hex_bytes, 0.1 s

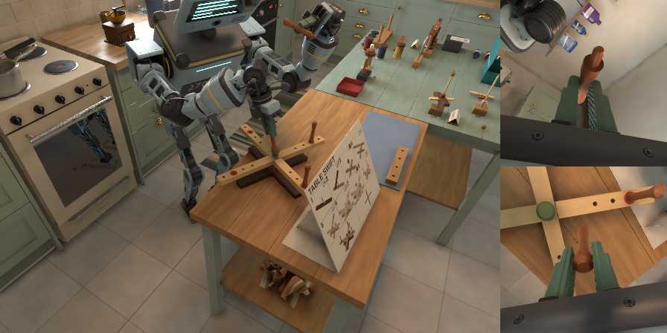R 88 645 896, 28 96 -8, 55 -23 -80, 20. L 168 358 1060, -63 -5 -77, 39 -88 -27, 13. Base. Camera 1661, 2 67 75, 100 -3 0

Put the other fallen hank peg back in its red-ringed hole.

6FC7997FC8737A2813D45800800800800800800E8B800800800
